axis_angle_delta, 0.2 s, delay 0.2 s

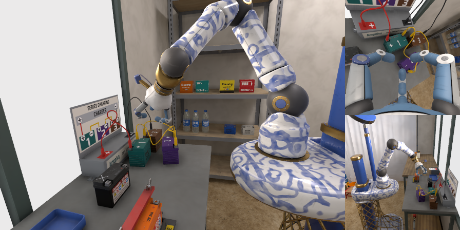R 506 -49 231, 39 -59 -70, -82 -58 3, 37, tips 0 -26 133, 23 13 133, -23 13 133. Base. Camera 392 566 393, 5 -97 -26, -100 -4 -4

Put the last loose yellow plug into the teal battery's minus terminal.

done
